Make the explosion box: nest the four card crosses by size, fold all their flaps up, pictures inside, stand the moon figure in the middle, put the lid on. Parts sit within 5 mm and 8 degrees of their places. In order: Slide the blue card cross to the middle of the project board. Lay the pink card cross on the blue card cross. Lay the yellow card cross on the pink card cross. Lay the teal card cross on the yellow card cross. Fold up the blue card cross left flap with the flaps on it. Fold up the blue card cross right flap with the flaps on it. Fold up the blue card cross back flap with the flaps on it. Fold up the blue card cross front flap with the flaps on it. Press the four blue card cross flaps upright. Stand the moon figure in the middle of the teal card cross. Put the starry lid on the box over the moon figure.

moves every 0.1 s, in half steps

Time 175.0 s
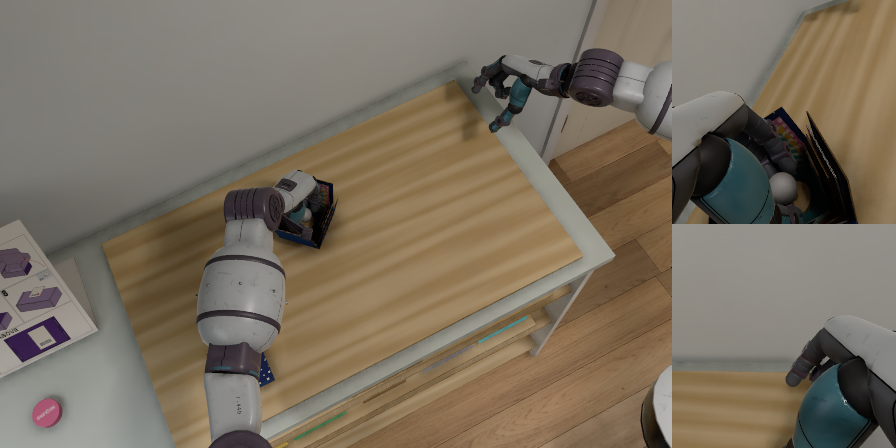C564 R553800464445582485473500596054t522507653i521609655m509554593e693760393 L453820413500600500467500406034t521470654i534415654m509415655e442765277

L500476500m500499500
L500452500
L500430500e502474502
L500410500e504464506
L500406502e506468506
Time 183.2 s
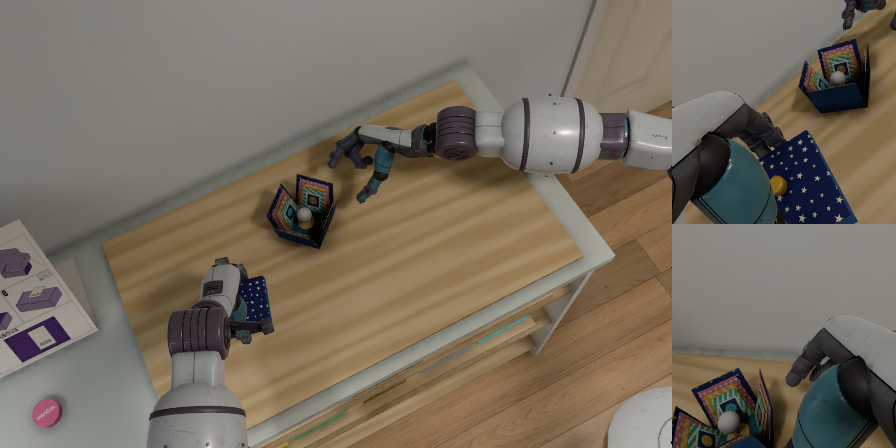C564 R479807428437563456442499582054t522507653i522609655m509554593e642774410 L427800359504600503518502402100t521502654i533381655m509382654e441755218

R496540494478500527500 L522500592506528494500
R494540500478500529500 L520500595506530494500
R494540502480500529500 L520500597506530494500
R494536500482500527500 L520498595506528496500
R496522498489500517500 L522496596506528496500
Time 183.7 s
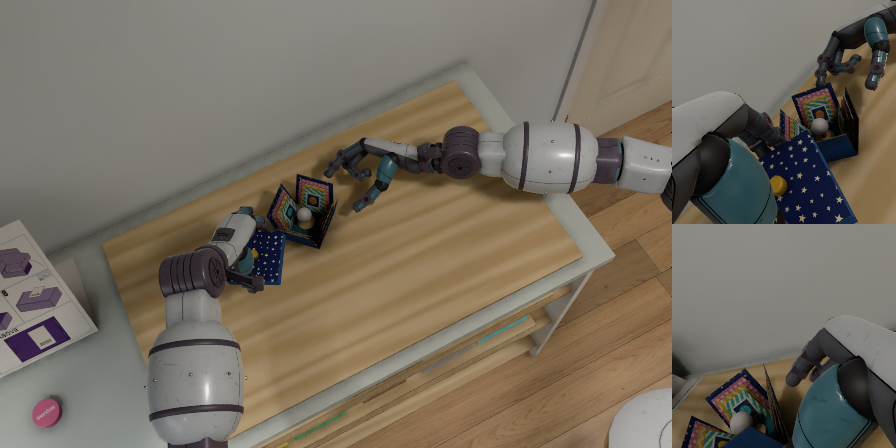C564 R477815427425538446442500581054t522507653i522609655m509554593e644794408 L433800384510599506491507401100t521502654i533381655m509382654e441759244

L522496596506530496500e521518612
R500498498498500502500e500498500 L522496596506530496500e529514614
R500502498e500494500 L518496587506526496500e535514609
L512496555506516496500e524508568
L505504518e509508523
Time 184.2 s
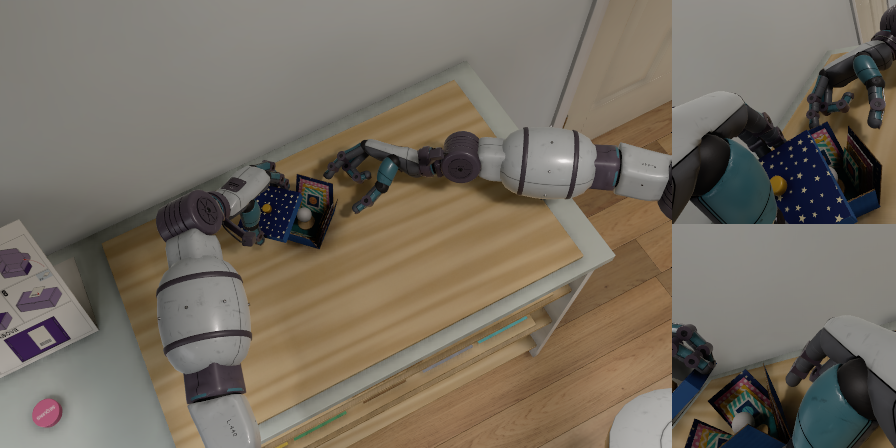C564 R477817427424534445442500581054t522507653i522609655m509554593e644797407 L438799406516598508468512406100t522502654i533381655m509382654e448763271

hold
hold
hold
hold
R502500504 L500500502
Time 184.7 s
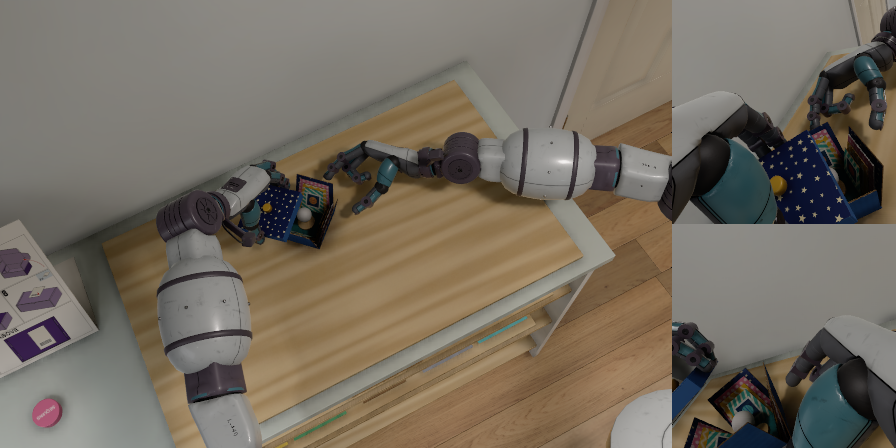C564 R477817427424534445442500581054t522507653i522609655m509554593e644797407 L438799406515598509468513406100t522502654i533381655m509382654e448763271

L500498504
R502500502
hold
hold
hold
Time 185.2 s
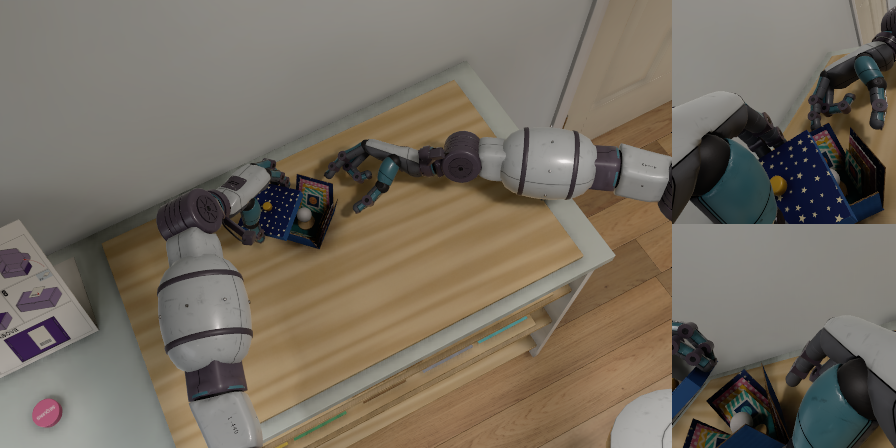C564 R477816427424534445442500581054t522507653i522609655m509554593e645797407 L438799407515598509468513406100t522502654i533381655m509382654e448763272

R476498498 L517514511505500488500
R454498495 L535530520512500477500
R456500493 L529542518509500481500
R474502494 L515538509
R483496487 L521518511e500506504
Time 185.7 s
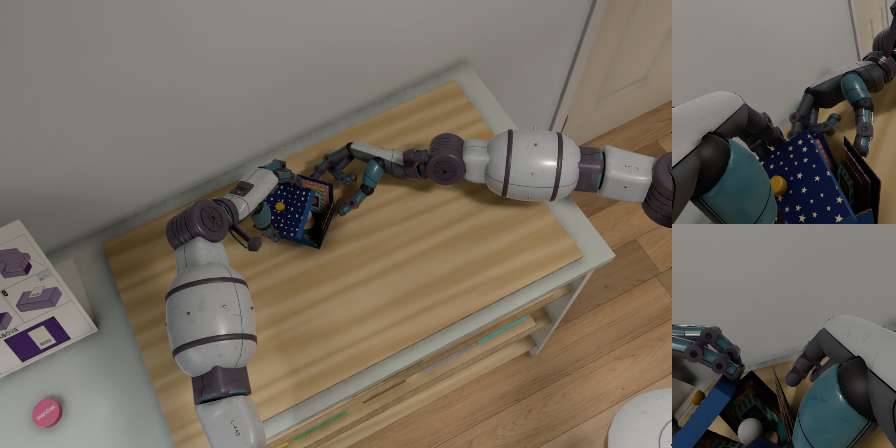C564 R469817426424534445442500581054t522507653i522609655m509554593e637797407 L443806410526595514470522407100t521502654i533381655m509382654e448771272

R480496475 L531504518e503496510
R480500469 L523500522
R484498473 L511498521
R492502475e492476503 L505502516
R495500482500498500500e496480502 L505500514498500500500
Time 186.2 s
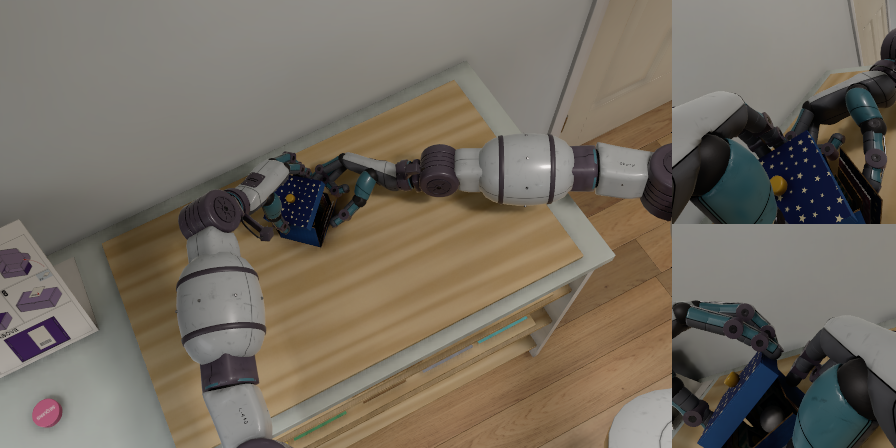C564 R465816419423534445442500581054t522507653i521609655m509554593e634792408 L449806415527595514470522407100t522502654i533381655m509382654e449771276

R499500490e496488502 L505502510492500503500
Re500498500 L503506508484500507500
L503510510475502508500
R500500504 L505510510473504508500
R497500516 L508506499482502507500
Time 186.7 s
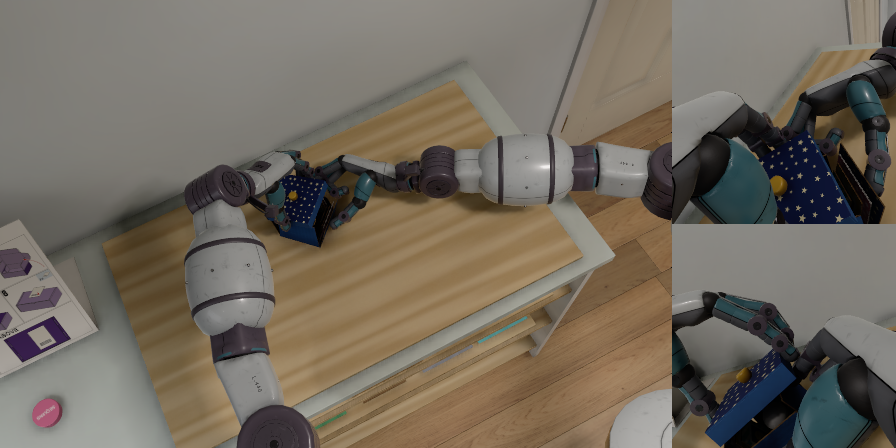C564 R465817419424534445441500581054t522507653i521609655m509554593e634791408 L450808417522598496468504405100t522502654i533381655m509382654e455766287

R492498528 L511504485
R486496523 L513502481
R483500511i500501500 L515500487
R486500505 L516498495
R489502507502502500500 L514500497500502502500
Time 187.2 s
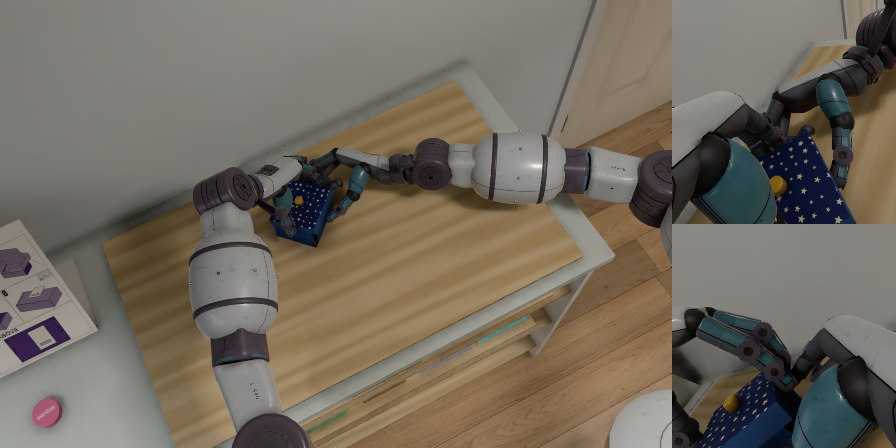C564 R462816423424534444441500581057t521504653i521610655m509554593e630796407 L453808414520598495468502405100t521502654i533381655m509382654e453765284

L512500497503502510500
L508500497507500518500
R502502498 L504498496508500525500e488476469
R508500499 L504500498508500525500
R528500502 L498500502507500516500
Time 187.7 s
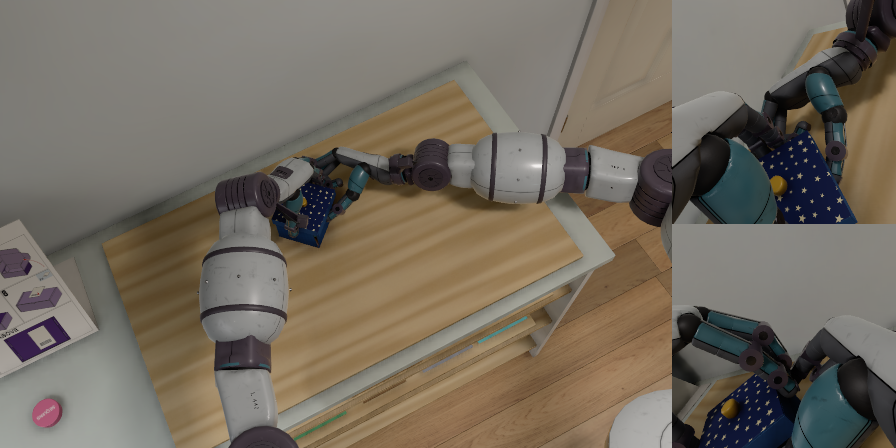C564 R462816423424535445442500581055t522506653i521610655m509554593e630795407 L454808413502600501467502405100t521502654i533381655m509382654e451760278

R548498507 L494502504
R557500516 L494510502
R553500517e548512499 L498516502
R541502517e538512498 L500518500
R529498512e526510498 L500514500
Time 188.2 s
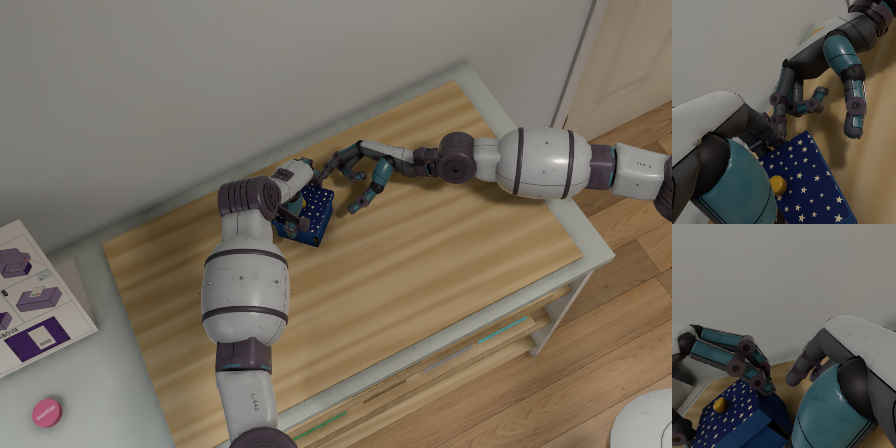C564 R475816427424535446442499581055t522506653i521610655m509554593e642796408 L453811414501600502467502406100t521502654i533381655m509382654e451761278

R518502507e514508499 L500510500
L500508500
hold
hold
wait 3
R498502500
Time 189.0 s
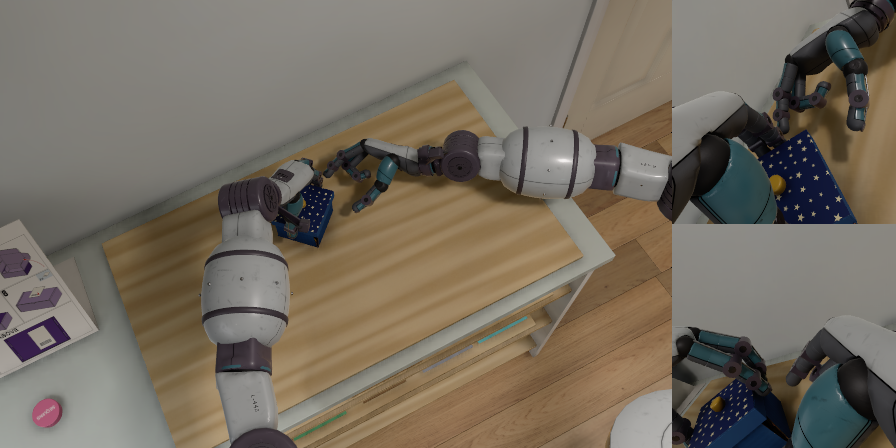C564 R477816427424535445442499581055t522506653i521610655m509554593e644797407 L453811414501600502467502406100t521502654i533381655m509382654e451762278

hold
R498500500
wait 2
L500504500
L500500500t500496500m500504500
Lt500499500m500502500
Lt500501500i500499500m500499500
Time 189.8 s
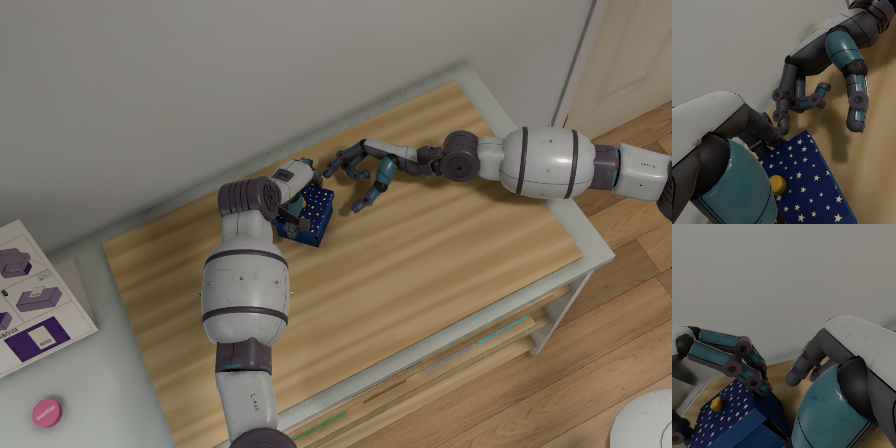C564 R476816427424535445442499581055t522506653i521610655m509554593e644797408 L453811414501600502467502406100t521502654i533381655m509382654e451762278

hold
Li500498500m500499500
Lt500501500m500499500
Lt500503500i500497500m500497500
Li500498500m500497500
Lt500502500m500497500
Lt500502500i500499500m500496501
R502498500t500497500i500502500 L500498500t500503499i500498499m500496500
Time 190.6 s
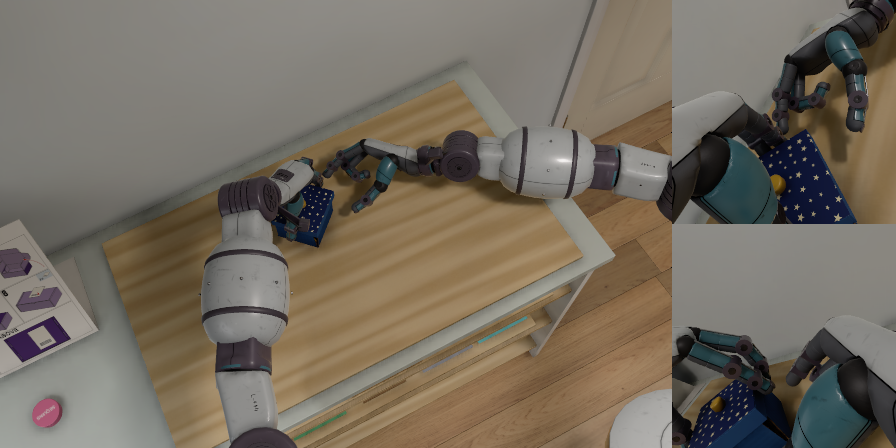C564 R476816427424535445442499581055t522506653i521610655m509554593e644797408 L453811414501600502467502406111t521508654i534376655m509376654e451762278

R510482507t500494500i500506500 L500492500t500506498i500494498m500494500
R519464511t500491500i500509500 L500480500m500495500
R525452514t500490500i500510500 L500456500e504472502
R525452514t500489499i500509499 L500434500i500499500
R525452516t500490499i501509498 L500412500
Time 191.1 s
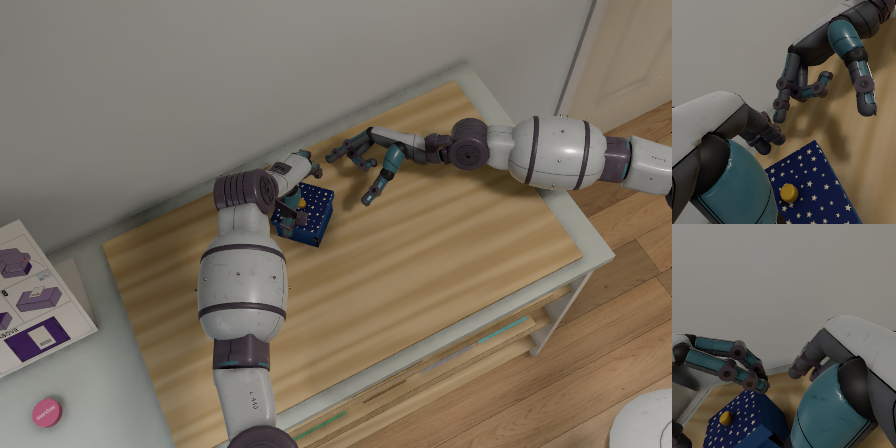C564 R481807430424534446442499581075t521493653i521623655m509554593e648793408 L453803414501600502467502406119t521513652i534370653m509370655e451757278

R523458514t500493499 L500404500
R513472511i500504499 L500404500e513452509
L500418500
L500450500
hold
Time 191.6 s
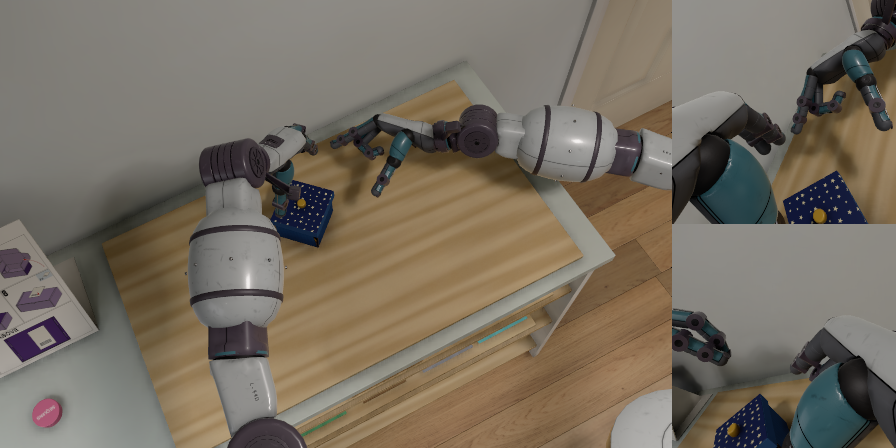C564 R484801432424535445442499581084t521486652i522629653m509554593e650791408 L453782414501600502467502406119t521513652i534370654m509370655e454747280

hold
R500500500
L500500500
hold
hold
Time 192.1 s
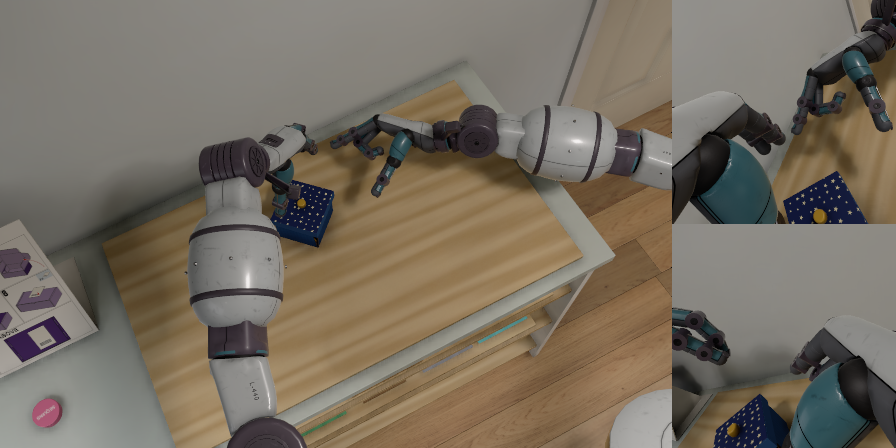C564 R484801432424534445442499581084t521486652i522628653m509554593e651791408 L453781414501600502467502406119t521513652i534370654m509370655e454747280

R502500498 L498500498
hold
hold
hold
hold
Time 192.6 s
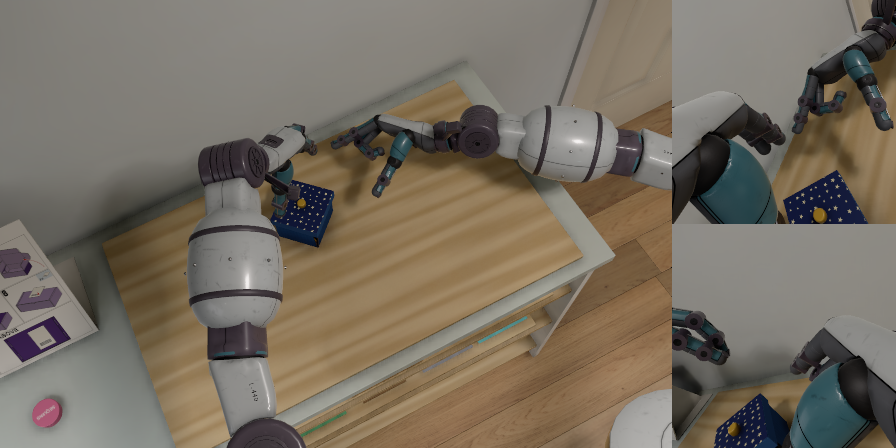C564 R485801432424534445442499581084t521486652i522628653m509554593e651791408 L453781413501600502467502406119t521513652i534370654m509370655e454748280

hold
hold
hold
hold
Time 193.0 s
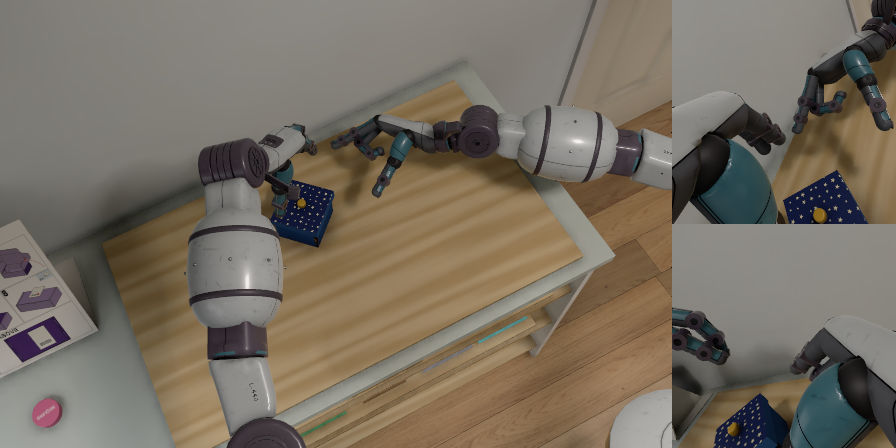C564 R485801432424535445442499581084t521486652i522628653m509554593e651791408 L453781414501600502467502406119t521513652i534370654m509370655e454747280

hold
hold
hold
hold
hold
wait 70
done
